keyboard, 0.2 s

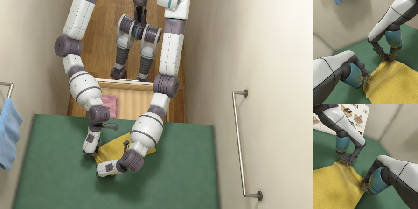R -161 1541 487, 8 100 -6, -51 -1 -86, 1, tips 20 44 154, 26 62 154, 6 68 155. L -94 1542 389, -5 100 7, 96 3 29, 0, tips 21 -51 153, 32 -62 155, 6 -64 153. Base. Camera 2385, 10 88 46, 99 -11 0

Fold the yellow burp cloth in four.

R> d2 r11 w2 k1 x1 L> d2 r10 w1
